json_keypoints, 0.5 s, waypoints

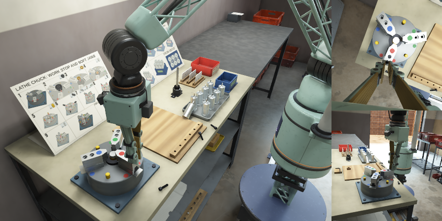R 465 753 155, 0 0 -100, 28 -96 0, 11. Base. Camera 94 1133 701, 45 -67 -58, -83 -56 1
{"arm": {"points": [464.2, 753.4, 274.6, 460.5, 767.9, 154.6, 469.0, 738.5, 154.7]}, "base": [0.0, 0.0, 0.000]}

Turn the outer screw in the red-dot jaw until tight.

{"arm": {"points": [463.4, 756.1, 274.7, 463.2, 768.8, 154.7, 464.4, 742.1, 154.8]}, "base": [0.0, -0.1, 0.000]}
